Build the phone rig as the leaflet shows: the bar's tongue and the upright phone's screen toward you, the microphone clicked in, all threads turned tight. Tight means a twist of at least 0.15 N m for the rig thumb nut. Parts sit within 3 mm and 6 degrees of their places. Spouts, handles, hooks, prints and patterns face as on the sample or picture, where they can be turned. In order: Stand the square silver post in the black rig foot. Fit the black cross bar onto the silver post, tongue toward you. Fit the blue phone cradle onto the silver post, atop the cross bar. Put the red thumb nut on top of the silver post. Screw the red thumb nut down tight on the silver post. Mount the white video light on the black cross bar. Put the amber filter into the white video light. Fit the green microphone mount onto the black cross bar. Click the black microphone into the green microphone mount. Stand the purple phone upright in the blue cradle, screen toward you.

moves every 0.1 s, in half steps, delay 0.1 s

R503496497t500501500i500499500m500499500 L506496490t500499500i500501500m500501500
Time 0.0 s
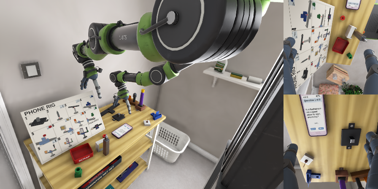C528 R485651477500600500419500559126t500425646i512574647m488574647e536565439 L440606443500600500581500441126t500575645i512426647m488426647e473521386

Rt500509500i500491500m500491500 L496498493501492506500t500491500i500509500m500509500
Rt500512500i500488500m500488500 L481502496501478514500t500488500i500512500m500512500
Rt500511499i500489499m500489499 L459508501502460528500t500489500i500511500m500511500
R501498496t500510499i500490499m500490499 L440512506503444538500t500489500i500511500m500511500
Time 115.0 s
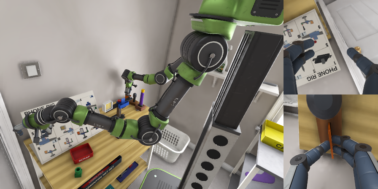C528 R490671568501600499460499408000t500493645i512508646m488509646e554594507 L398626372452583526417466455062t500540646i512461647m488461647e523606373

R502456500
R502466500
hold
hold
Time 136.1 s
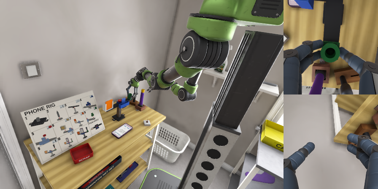C528 R542660590448584512480501402062t500460645i512539647m488539646e598612485 L496651525481594472423503564025t500521644i512478646m488478646e540579447

hold
hold
hold
L501498494
hold
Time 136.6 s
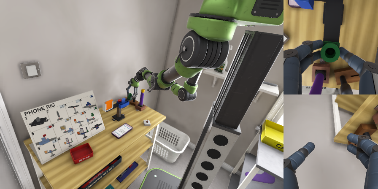C528 R542660590448584512480501402062t500460645i512539647m488539646e598612485 L496651525481594472423503564025t500521644i512478646m488478646e539579447

hold
hold
Lt500472488i500528487
hold
hold
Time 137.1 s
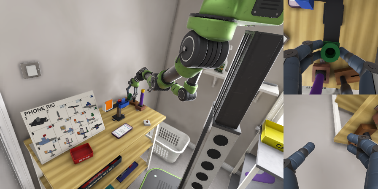C528 R542660590448584512480501402062t500460645i512539647m488539646e598612485 L496651525481594472423503564025t500521644i512478646m488479646e539579446

L501498496t500485495i500515495m500514495
Lt500500499i500500501m500500501
Lt500501499i500498500m500498500
L501494496t500502500i500497500m500497500
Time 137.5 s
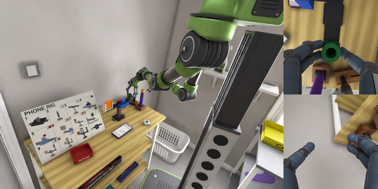C528 R542660590448584512480501402062t500460645i512539647m488539646e598612485 L496651525481594472423503564028t500523645i512478647m488478646e540579446

L501474496t500502500i500496500m500496500
R497496497 L501450496t500508500i500492500m500492500
R480492486498494492500 L503420493t500516501i500485500m500485500
R459484474496488484500 L503402487502502502500t500523501i500478500m500478500
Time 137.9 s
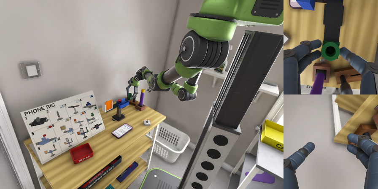C528 R542660590448584512480501402062t500460645i512539647m488539646e598612485 L496647524481594472423503563040t500529645i512471647m488471646e540581445

R431474458496478472500 L510416471507502503500t500526501i500474500m500474500
R407468445493472463500 L517446449509502504500t500524500i500476500m500476500
R391462435494466454500 L526478426513502505500
R383458428495466450500 L532498408516502507500
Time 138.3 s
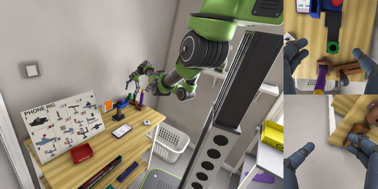C528 R533658585457590506489501401062t500460645i512539647m488539646e596611487 L497636522480595475423501564093t500556646i512445647m488445647e541586440

R383458420497464449500 L537512391520502508500
R388460415501464451500 L540520380520502508500
R405472409505464458500 L542530371522502505500t500501500m500499500
R428486410508464465500 L541538367521502503500
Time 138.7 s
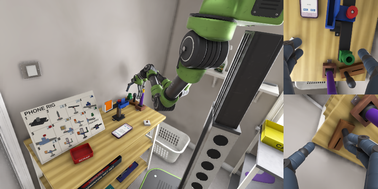C528 R516652574482598498507499400062t500460645i512539647m488539646e585609494 L502637507476596485424492565108t500563646i512438647m488438647e546601421

R455506430509472475500 L537548364520502499500
R477522454 L530558364517500494500
R491524478 L521572370511498487500
L511586376508498482500
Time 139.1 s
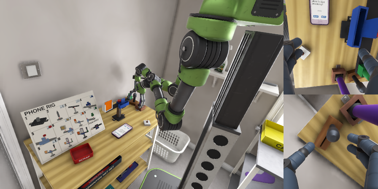C528 R507652563499600500523500403062t500460645i512539647m488539646e580608493 L507644487476597496425484564109t500564646i512438647m488437647e552610395

L502596385505498476500
L497602390502498475500
L494600401502496475500
L494592409500496475500
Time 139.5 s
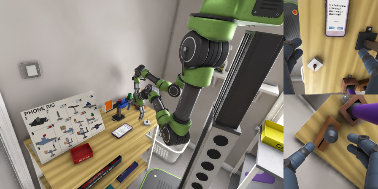C528 R506654562499600500524500403062t500460645i512539647m488539646e580608493 L508660467488599499423492563109t500564646i512438647m488437647e557612373

L494576428501496479500
L495560444501498485500
L498538466500498492500
L499520480
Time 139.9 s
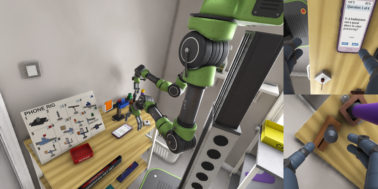C528 R506654562499600500524500403062t500460645i512539647m488539646e580608493 L507671456499600499421500562109t500564646i512438647m488437647e560612368

hold
hold
hold
hold
hold
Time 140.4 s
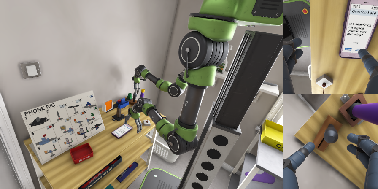C528 R506654562499600500524500403062t500460645i512539647m488539646e580608493 L507673455500600499421501561109t500564646i512438647m488437647e560611368

L500500500
L500500502
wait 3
R502524498t500504500i500496500m500496500
R502548498500498498500t500512500i500488500m500488500
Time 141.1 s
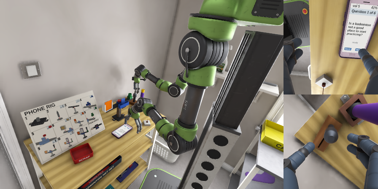C528 R506654562499600500524500403062t500460645i512539647m488539646e580608493 L507673455500600499421501561109t500564646i512438647m488437647e560612368

R502562498t500512500i500488500m500488500
R502558500t500512500i500488500m500488500
R502542500t500512500i500488500m500488500
R502524500t500512500i500487500m500488500
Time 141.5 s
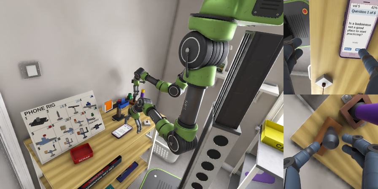C528 R506662562500600500525500403038t500472645i512528647m488528647e580608493 L507673455500600499421501561109t500564646i512438647m488437647e560612368

Rt500504499i500496499m500497499
R502506498t500515493i500488495m500489496
Rt500527486i500479491m500480492
Rt500532483i500474489m500475490
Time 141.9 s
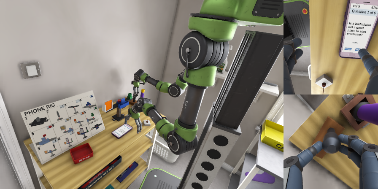C528 R506664562500600500525500403026t500478645i512522647m488521646e580608493 L507673455500600499421501561109t500564646i512438647m488437647e560611368

Rt500530484
Rt500530484i500473488m500474489
Rt500530485i500473489
hold
R502496498
R502488498
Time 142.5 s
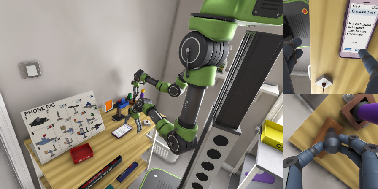C528 R506665562500600500525500403024t500480644i512522646m488521646e580608493 L507673455500600499421501561109t500564646i512438647m488437647e560612368

R502474498
R502462500
R503454497
R502454498
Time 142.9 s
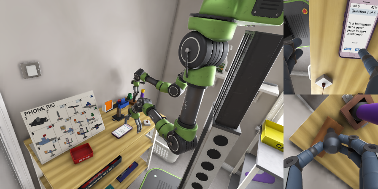C528 R506662562500600500525500403024t500480644i512522646m488521646e580608493 L506673455500600499421501561109t500564646i512438647m488437647e560612368

R502464498
hold
hold
hold
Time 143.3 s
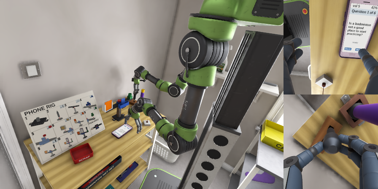C528 R506657562500600500525500403024t500480644i512522646m488521646e580608493 L507673455500600499421501561109t500564646i512438647m488437647e560612368

hold
R493478487502502498500
R484454473503502493500
R475424452504500489500
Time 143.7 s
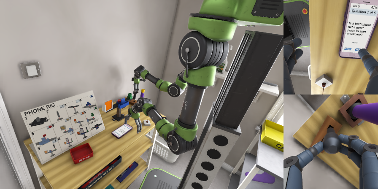C528 R505654561501600500524500403024t500480644i512522646m488521646e579608493 L507673455500600499421501561109t500564646i512438647m488437647e560612368

R471402437505498487500
R474388422507496486500
R476382415509494486500
R481382410509492488500
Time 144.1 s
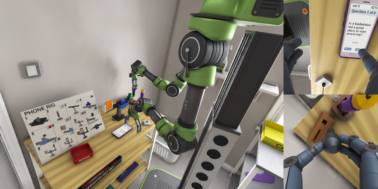C528 R501639550508600504526502403024t500480644i512522646m488521646e574607492 L506673455500600499421501561109t500564646i512438647m488437647e560612368

R482382406508492490500
R482384404505490495500
R481392400502490498500
R479410400493492506500
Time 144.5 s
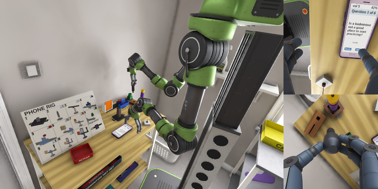C528 R498623538512599508530504405024t500480644i512522646m488521646e570606489 L507673455500600499421501561109t500564646i512438647m488437647e560612368

R478436404486492511500
R483474426484494512500
R491506453486496509500
R497518476
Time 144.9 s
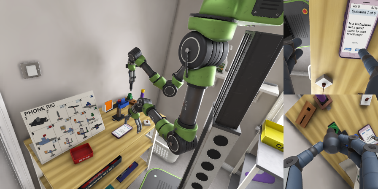C528 R494614524507600503534501406024t500480644i512522646m488521646e567605487 L506673455500600499421501561109t500564646i512438647m488437647e560612368

hold
Rt500529486i500472488
hold
hold
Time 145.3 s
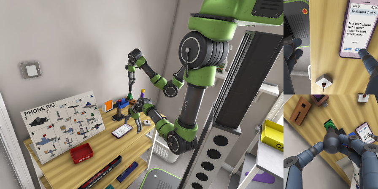C528 R494616523505600500535499406024t500480644i512522646m488521646e568606486 L507673455500600499421501561109t500564646i512438647m488437647e560612368

hold
R502502500
R502506500502502502500
R502510500
R502514500
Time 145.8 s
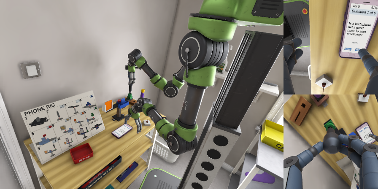C528 R494617523505600501534499406024t500480644i512522646m488521646e569606486 L507673455500600499421501561109t500564646i512438647m488437647e560612368

R502514500
R504514501
R505512503498500500500
R508510506497500503500
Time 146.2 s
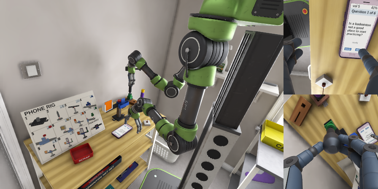C528 R494619523505600501534500406024t500480644i512522646m488521646e570606486 L506673455500600499421501561109t500564646i512438647m488437647e560612368

R510508508495500503500
R510508510495500505500
R510508510495500505500
R510508510495500505500
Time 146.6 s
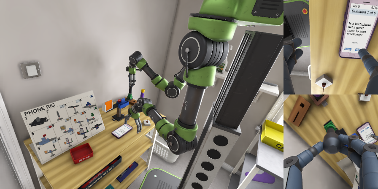C528 R495621524502600498534498406024t500480644i512522646m488521646e572607486 L507673455500600499421501561109t500564646i512438647m488437647e560612368

R510508510495500505500
R510508510495500503500
R510508510495500503500
R510508510495500503500m500473488
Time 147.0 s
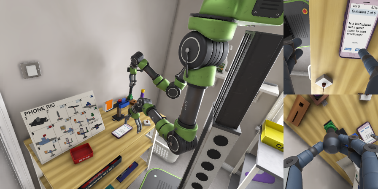C528 R496622526500600496534496406024t500480644i512522646m488521646e573607487 L507673455500600499421501561109t500564646i512438647m488437647e560612368

R510508510495500505500
R508510508
R508510506497500503500
R505512503
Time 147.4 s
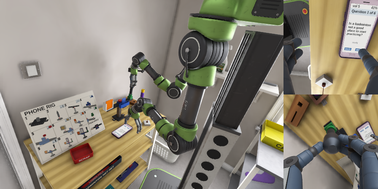C528 R497624527498600493534494406024t500480644i512521646m488521646e575608487 L507673455500600499421501561109t500564646i512438647m488437647e560612368

R504514501
R502516500
R502516498
R502516498
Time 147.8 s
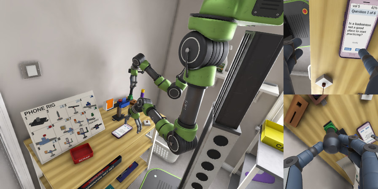C528 R498626528498600492534493406024t500480644i512521646m488521646e577608487 L507673455500600499421501561109t500564646i512438647m488437647e560612368

R502516498
R502518498
R502522498
R502524498
